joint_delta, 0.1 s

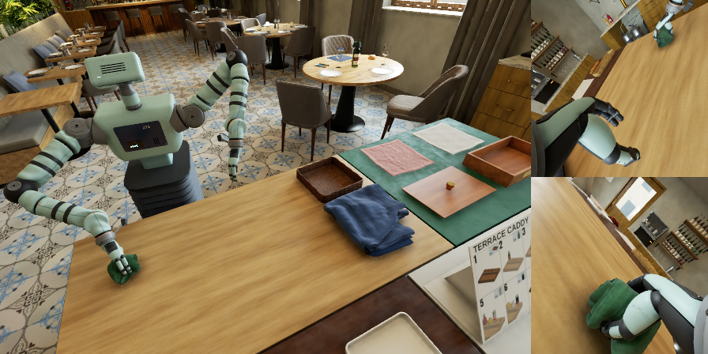R joints 68 52 -84 103 32 -49 89, 544 -104 24, 19 9 -98, 89 40 21, 40, tips 12 13 105, 18 66 106, 4 66 105. L joints 27 137 -50 143 72 -10 46, 325 361 181, 0 0 -100, -96 29 0, 48, tips 12 -9 105, 18 -70 105, 4 -70 105. Torso joints 243. Base. Camera 1218 313 853, -77 16 -62, 25 97 -6

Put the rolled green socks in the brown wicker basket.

R500500500500500500500499t500501500i500499500m500500500 L500500500500500500500501t500500500i500499500m500500500 B500500500
